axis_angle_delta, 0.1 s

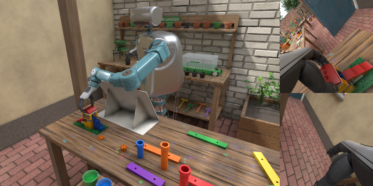R 98 -581 218, 0 -1 -100, 97 -26 0, 96, tips 15 -12 123, 21 106 124, 4 106 125. L 538 255 132, 0 -1 -100, -71 -71 1, 57, tips 15 -11 124, 24 -83 125, 6 -83 125. Base. Camera 422 1293 654, -19 -90 -40, -98 21 -2

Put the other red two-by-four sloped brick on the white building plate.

right position: 0.0 0.0 0.0; thumb: 0.0 0.0 0.0
left position: -0.1 -0.1 -0.1; rotation: 0.33 0.85 -0.42 0.1; gripper: 5.2; thumb: 0.0 0.1 0.0; index: 0.0 -0.1 0.0; middle: 0.0 -0.1 0.0
base: 0.0 0.0 0.0
